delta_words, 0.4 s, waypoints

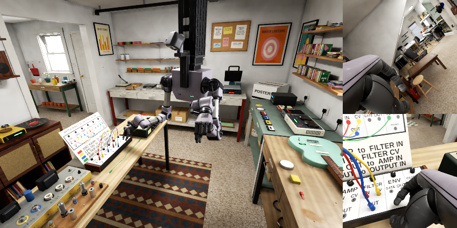R -433 756 1273, -29 82 -50, -66 21 73, 9, tips 15 29 124, 22 63 126, 5 43 74, -11 40 66, -27 38 60. L 120 423 683, -10 88 -47, 32 47 82, 7, tips 15 -31 124, 22 -62 125, 5 -43 74, -11 -40 66, -27 -37 59. Base. Camera 1678, -1 38 92, 100 3 0

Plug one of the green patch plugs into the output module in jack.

R right 40 down 20 away 40 tipaway 19 ccw 1 tipright 5 close 1t499500500i500501500m500500500r500500500l500500500 L up 1 near 2 tipaway 0 close 1t500500500i500500500m500499499r500500500l500500500 B500500500
